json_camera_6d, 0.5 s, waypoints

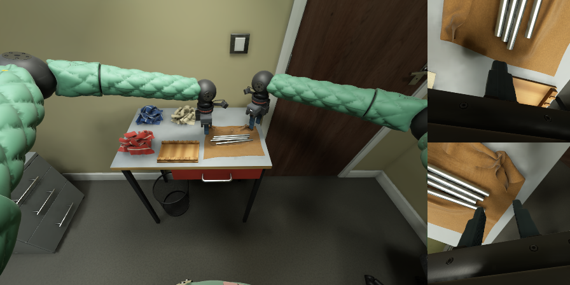R 195 -89 836, 1 70 72, 71 -51 48, 42. L -34 -52 825, 0 70 71, 6 71 -70, 0. Base. Head 0 46. Camera 1417, 0 -69 -73
{"right": {"position": [0.195, -0.089, 0.836], "rotation": [-0.703, -0.504, 0.501, 0.711, -0.510, 0.485], "gripper": 0.042}, "left": {"position": [-0.034, -0.052, 0.825], "rotation": [0.998, -0.045, 0.046, 0.065, 0.712, -0.699], "gripper": 0.000}, "base": [0.000, 0.000, 0.000], "head": [-0.001, 0.800]}

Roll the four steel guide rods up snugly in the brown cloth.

{"right": {"position": [0.199, -0.080, 0.827], "rotation": [-0.890, -0.332, 0.312, 0.456, -0.646, 0.612], "gripper": 0.035}, "left": {"position": [-0.036, -0.034, 0.827], "rotation": [0.997, -0.052, 0.052, 0.073, 0.723, -0.687], "gripper": 0.000}, "base": [0.000, 0.000, 0.000], "head": [0.000, 0.800]}
